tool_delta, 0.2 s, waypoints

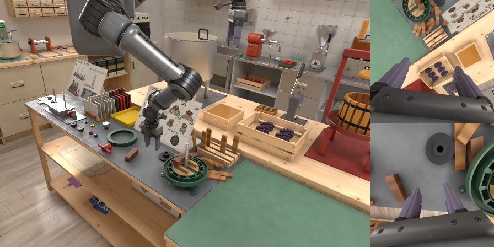R -126 703 1090, 2 99 11, 90 3 -43, 48. L 220 180 1163, 0 100 0, -9 0 100, 94. Base. Camera 817, 3 46 89, 100 -5 0

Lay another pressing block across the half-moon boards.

R471450516500509494500 L500499500 B500500500
